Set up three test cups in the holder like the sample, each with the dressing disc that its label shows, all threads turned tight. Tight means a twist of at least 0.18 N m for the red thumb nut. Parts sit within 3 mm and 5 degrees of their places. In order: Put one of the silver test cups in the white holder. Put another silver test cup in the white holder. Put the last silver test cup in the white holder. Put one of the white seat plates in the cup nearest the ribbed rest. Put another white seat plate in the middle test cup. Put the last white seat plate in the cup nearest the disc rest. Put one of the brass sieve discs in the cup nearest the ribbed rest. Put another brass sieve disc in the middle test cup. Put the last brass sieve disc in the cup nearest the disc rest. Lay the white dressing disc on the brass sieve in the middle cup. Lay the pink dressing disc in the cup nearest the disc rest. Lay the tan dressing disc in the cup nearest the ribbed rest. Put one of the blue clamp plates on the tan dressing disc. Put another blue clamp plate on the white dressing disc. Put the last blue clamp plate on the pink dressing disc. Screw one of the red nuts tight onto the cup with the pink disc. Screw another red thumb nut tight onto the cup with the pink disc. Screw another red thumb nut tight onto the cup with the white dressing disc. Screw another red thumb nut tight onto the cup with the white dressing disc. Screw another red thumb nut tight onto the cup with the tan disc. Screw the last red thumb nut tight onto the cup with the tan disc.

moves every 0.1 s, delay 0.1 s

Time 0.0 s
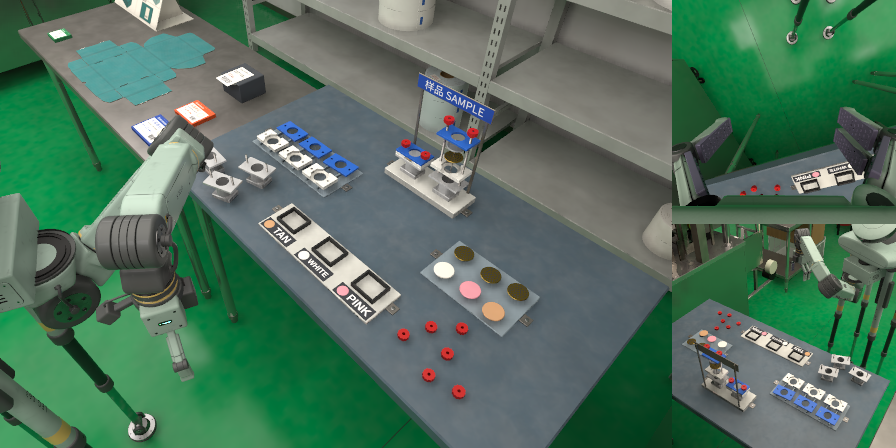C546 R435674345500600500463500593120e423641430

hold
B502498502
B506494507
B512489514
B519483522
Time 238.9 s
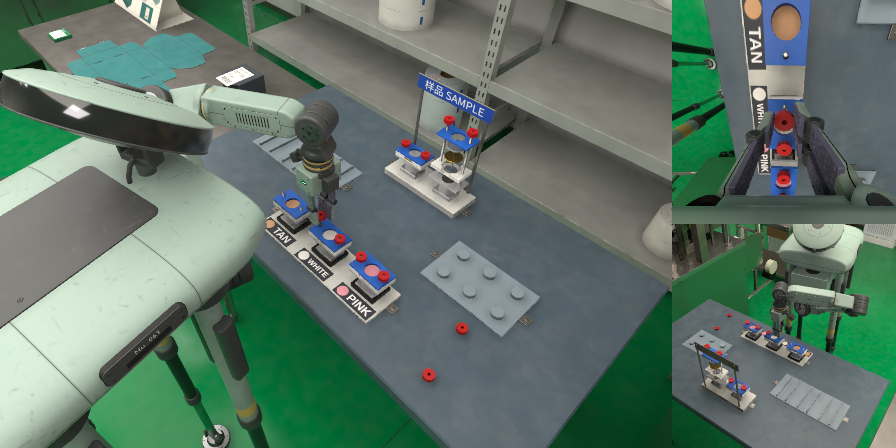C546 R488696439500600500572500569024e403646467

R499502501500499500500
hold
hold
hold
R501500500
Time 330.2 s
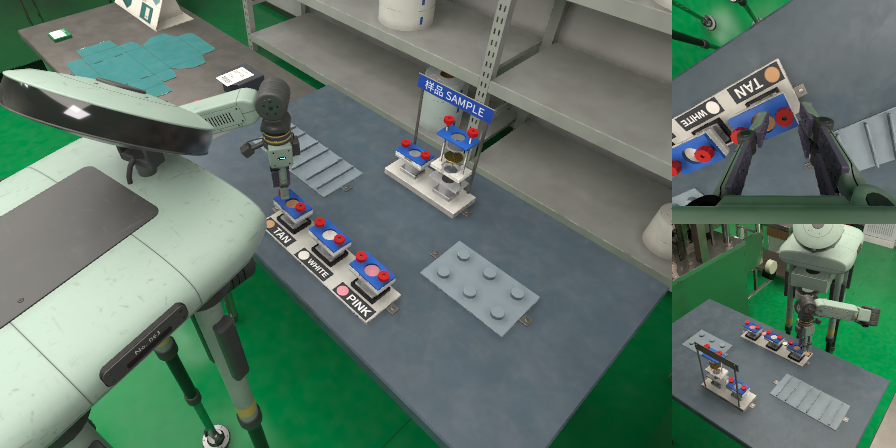C546 R464697466500600500475500597042e380669462

R493460493500500500540
R491463492500500500532e500480491
R492471493e499483491
R494481495
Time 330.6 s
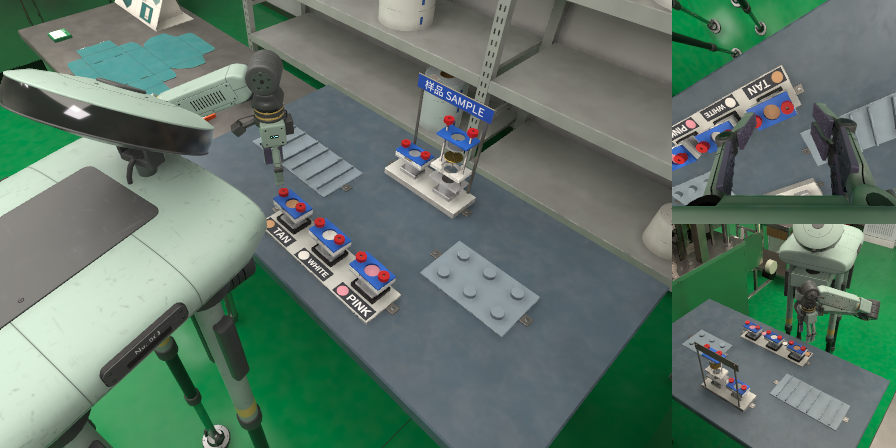C546 R462681463500600500475500597075e381660459

R496488496
R498495498
hold
hold
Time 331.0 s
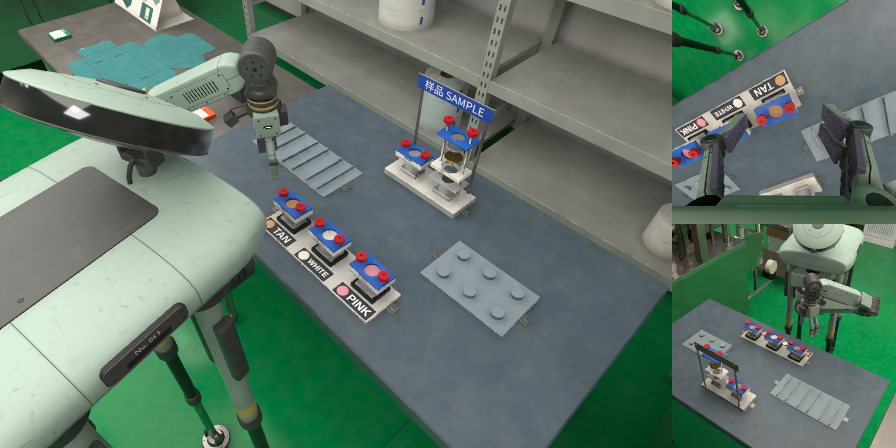C546 R460675462500600500475500597090e381657458

hold
hold
hold
hold
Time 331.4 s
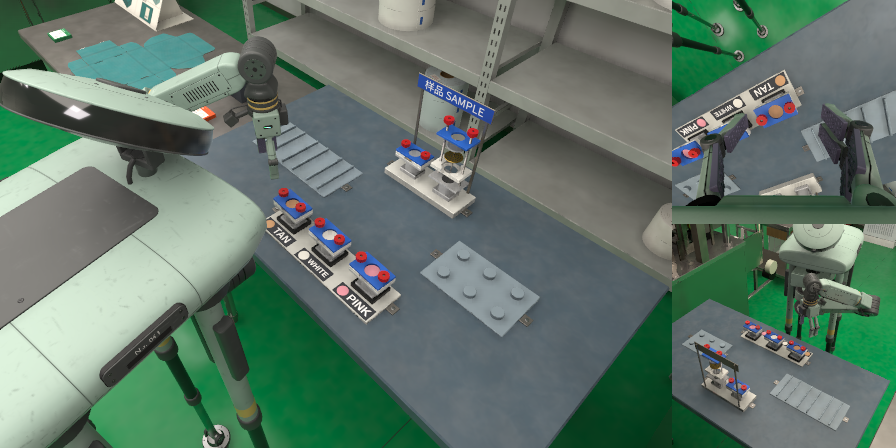C546 R460675462500600500475500597090e381657458

hold
hold
hold
hold
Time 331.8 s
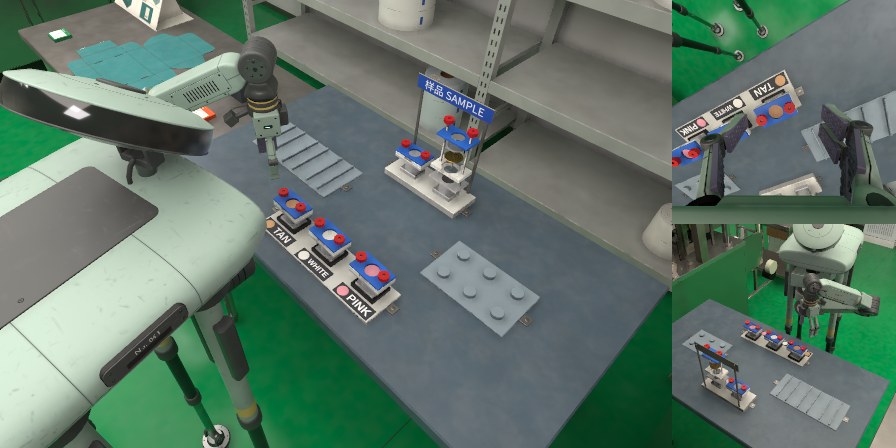C546 R460675462500600500475500597090e381657458

done
